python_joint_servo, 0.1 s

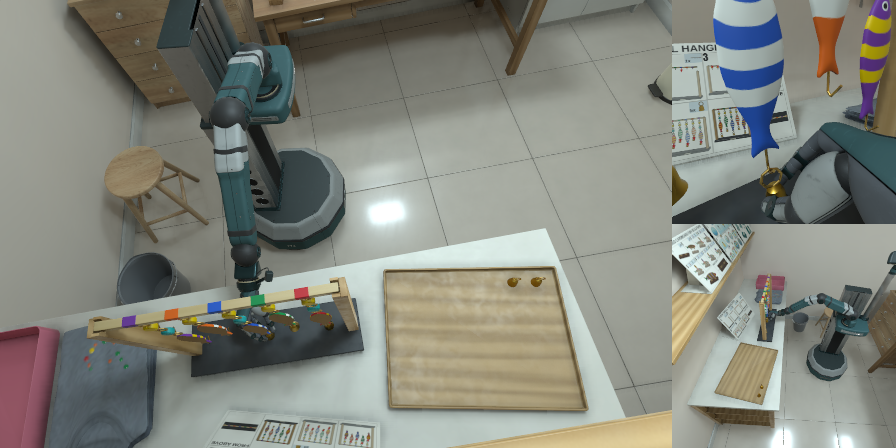R joints 88 63 67 -10 56, 129 -811 852, 52 -50 -69, -63 -77 9, 8, tips 16 30 124, 16 60 126, 7 45 63. Torso joints 568. Base. Camera 433 -940 1908, -10 40 -91, 99 2 -10
arm.servo_j([1.530, 1.093, 1.176, -0.178, 0.976])
arm.gripper.move(0.008)
arm.move_thumb(0.016, 0.030, 0.124)
arm.move_index(0.016, 0.060, 0.126)
arm.move_middle(0.007, 0.045, 0.063)
torso.move(0.568)
base.move(0.000, 0.000, 0.000)

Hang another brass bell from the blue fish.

arm.move_thumb(0.015, 0.029, 0.124)
